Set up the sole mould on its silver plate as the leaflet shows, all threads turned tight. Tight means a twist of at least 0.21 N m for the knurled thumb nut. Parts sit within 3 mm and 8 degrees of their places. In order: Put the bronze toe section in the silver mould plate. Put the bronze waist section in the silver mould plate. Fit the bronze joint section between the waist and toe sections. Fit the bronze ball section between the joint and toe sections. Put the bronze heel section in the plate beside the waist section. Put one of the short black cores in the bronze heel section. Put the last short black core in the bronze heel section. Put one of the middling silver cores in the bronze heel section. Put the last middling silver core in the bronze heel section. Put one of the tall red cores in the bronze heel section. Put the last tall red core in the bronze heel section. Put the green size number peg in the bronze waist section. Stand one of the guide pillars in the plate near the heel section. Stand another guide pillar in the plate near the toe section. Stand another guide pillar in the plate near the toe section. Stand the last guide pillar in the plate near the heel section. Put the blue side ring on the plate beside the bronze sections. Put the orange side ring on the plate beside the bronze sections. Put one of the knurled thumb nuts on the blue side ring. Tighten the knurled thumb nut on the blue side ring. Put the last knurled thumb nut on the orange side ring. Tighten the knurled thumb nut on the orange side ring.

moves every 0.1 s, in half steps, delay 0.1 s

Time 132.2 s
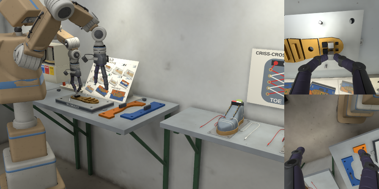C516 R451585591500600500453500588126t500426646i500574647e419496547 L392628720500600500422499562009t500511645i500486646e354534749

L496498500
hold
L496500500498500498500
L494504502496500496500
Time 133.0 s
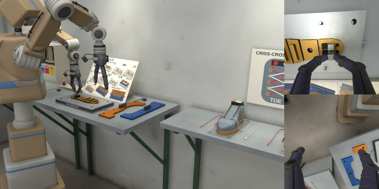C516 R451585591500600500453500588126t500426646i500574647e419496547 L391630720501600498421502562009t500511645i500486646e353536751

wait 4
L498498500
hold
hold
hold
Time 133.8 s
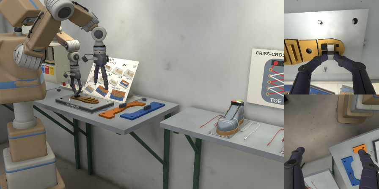C516 R451585591500600500453500588126t500426646i500574647e419496547 L391632720501600498421502562009t500511645i500486646e353537751

L498500500
L498504500
L496504500
L496502500
hold
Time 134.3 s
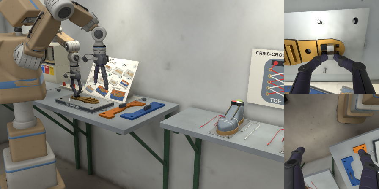C516 R451585591500600500453500588126t500426646i500574647e419496547 L391633720501600498421502562009t500511645i500486646e353538751

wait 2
Lt500492497i500513495
Lt500499500i500501500
Lt500502500i500498500
Lt500504500i500496500
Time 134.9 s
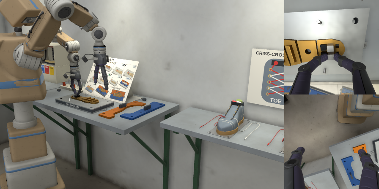C516 R451585591500600500453500588126t500426646i500574647e419496547 L391633721501600498421502562011t500513646i500485646e353538751

Lt500508500i500493500
Lt500509500i500493500
Lt500506500i500497500
hold
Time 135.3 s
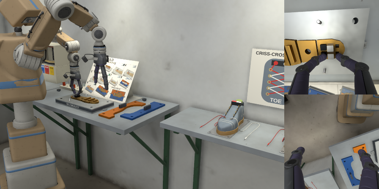C516 R451585591500600500453500588126t500426646i500574647e419496547 L391633721501600498421502562024t500520646i500479646e353538751

hold
hold
L496490502
L493474509
L482464531
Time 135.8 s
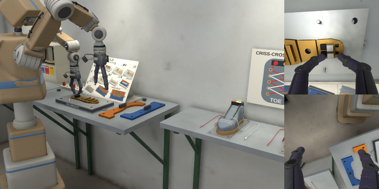C516 R451585591500600500453500588126t500426646i500574647e419496547 L391632721501600498421502562027t500522646i500478646e353538751

L468464564
L454472589
L447480602
L447486604e422494529
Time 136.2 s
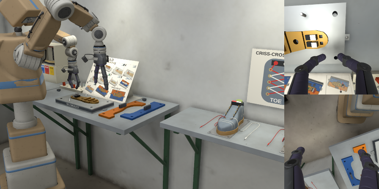C516 R451585591500600500453500588126t500426646i500574647e419496547 L384625735502600498421503562027t500522646i500478646e341534757

L447488606502500502500
L449490604
L449494604
L449498604
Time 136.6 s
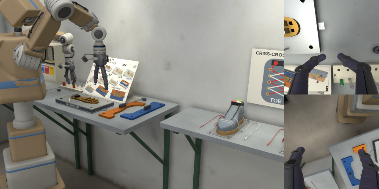C516 R451585591500600500453500588126t500426646i500574647e419496547 L373624757501600498421502562027t500522646i500478646e324534763

L447498604
L447500602
L449500604504500502500e480502501
L449504604e494502500
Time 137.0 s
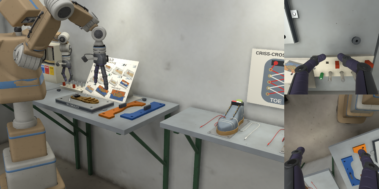C516 R451585591500600500453500588126t500426646i500574647e419496547 L362624779501600498421502562027t500522646i500478646e313537765

L451506604e508506501
L451512600
L454516597
L461522581
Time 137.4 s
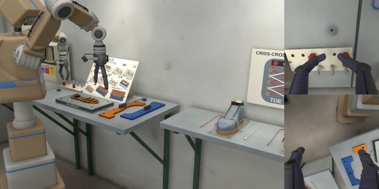C516 R451585591500600500453500588126t500426646i500574647e419495547 L349627803501600498421502562027t500522646i500478646e315540765

L475526552506500502500e534534500
L488524525e520530501
L497512508e514518499
hold
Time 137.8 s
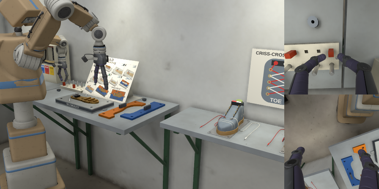C516 R451585591500600500453500588126t500426646i500574647e419496547 L346632810500600500421500562027t500522646i500478646e319545765

hold
hold
hold
hold
L500496494
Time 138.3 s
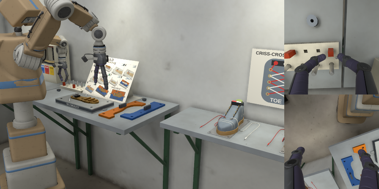C516 R451585591500600500453500588126t500426646i500574647e419496547 L346632810500600500421500562027t500522646i500478646e320545765

hold
L500496494
hold
hold
L500504496
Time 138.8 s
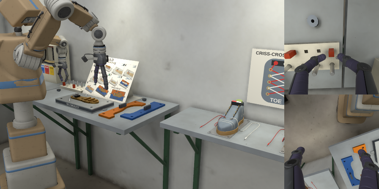C516 R451585591500600500453500588126t500426646i500574647e419496547 L346632810500600500421500561027t500522646i500478646e319545765

L500512496
L500516496
L500514498
L500510498
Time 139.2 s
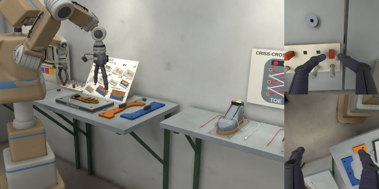C516 R451585591500600500453500588126t500426646i500574647e419496547 L346635810500600500421500562027t500522646i500478646e320546765

L500506496
hold
hold
hold
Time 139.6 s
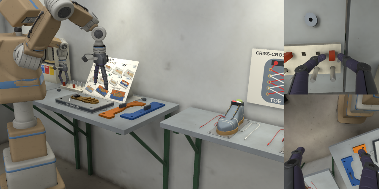C516 R451585591500600500453500588126t500426646i500574647e419496547 L347637810500600500421500562027t500522646i500478646e320548765

hold
Lt500495500i500505500
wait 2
Lt500495500i500505500
Lt500495500i500505500
